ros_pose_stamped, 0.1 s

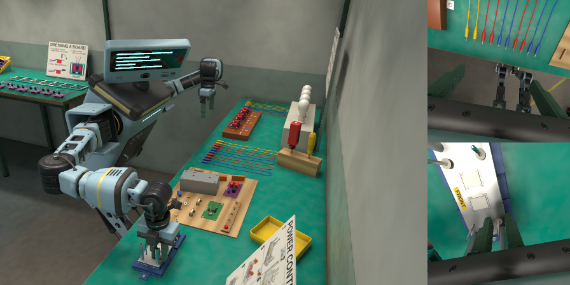R 490 -558 34, 0 0 -100, 100 0 0, 21. L 364 208 211, 1 1 -100, 0 -100 -1, 110. Base. Camera 828 -1160 732, -27 86 -43, 95 31 4
right_pose: {position: {x: 0.4899, y: -0.5579, z: 0.0338}, orientation: {x: -0.707, y: -0.708, z: 0.000, w: 0.001}}
right_gripper: {position: 0.0207}
left_pose: {position: {x: 0.3640, y: 0.2080, z: 0.2106}, orientation: {x: -1.000, y: -0.001, z: -0.004, w: 0.003}}
left_gripper: {position: 0.1100}
base: {forward: 0.0000, left: 0.0000, turn_left: 0.000}

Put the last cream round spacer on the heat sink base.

right_pose: {position: {x: 0.4900, y: -0.5580, z: 0.0438}, orientation: {x: -0.707, y: -0.708, z: 0.000, w: 0.001}}
left_pose: {position: {x: 0.3642, y: 0.2079, z: 0.2105}, orientation: {x: -1.000, y: -0.001, z: -0.004, w: 0.003}}
base: {forward: -0.0001, left: 0.0002, turn_left: 0.000}
